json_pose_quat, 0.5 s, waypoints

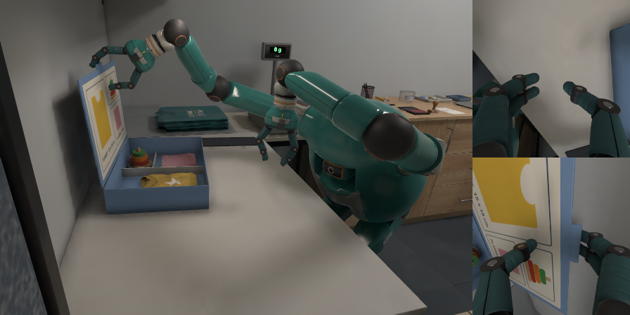R 766 -382 1094, 76 -38 -52, 47 -24 85, 56, tips 0 -30 145, 12 43 147, -12 43 147. L 425 -24 901, 8 -2 -100, 65 -76 7, 35, tips 0 27 145, 12 -26 146, -12 -26 146. Base. Camera 995 537 1243, -56 -73 -40, -80 59 4
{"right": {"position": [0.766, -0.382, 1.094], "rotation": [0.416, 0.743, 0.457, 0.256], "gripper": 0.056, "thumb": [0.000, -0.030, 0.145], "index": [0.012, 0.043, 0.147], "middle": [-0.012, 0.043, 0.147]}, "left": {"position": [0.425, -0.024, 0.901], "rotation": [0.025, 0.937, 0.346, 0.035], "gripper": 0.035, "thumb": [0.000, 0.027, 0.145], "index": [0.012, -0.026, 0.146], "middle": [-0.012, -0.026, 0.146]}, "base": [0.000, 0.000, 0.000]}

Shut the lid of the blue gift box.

{"right": {"position": [0.739, -0.369, 1.101], "rotation": [0.399, 0.753, 0.464, 0.243], "gripper": 0.029, "thumb": [0.000, -0.017, 0.143], "index": [0.012, 0.026, 0.146], "middle": [-0.012, 0.025, 0.146]}, "left": {"position": [0.425, -0.023, 0.901], "rotation": [0.025, 0.936, 0.349, 0.036], "thumb": [0.000, 0.028, 0.145]}}
